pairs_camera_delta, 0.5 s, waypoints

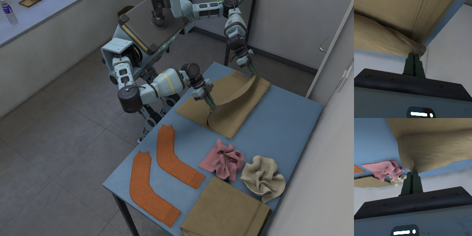R 175 -62 1361, 54 76 36, 56 -64 52, 3. L 447 -263 1587, 59 75 29, 57 -64 51, 3. Base. Camera 1962, -3 -63 -77

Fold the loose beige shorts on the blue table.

R: position x=-46 y=+6 z=+59 rotation rx=+1.0 ry=-1.3 rz=+1.0 grip=-3 | L: position x=-26 y=+0 z=+29 grip=-2
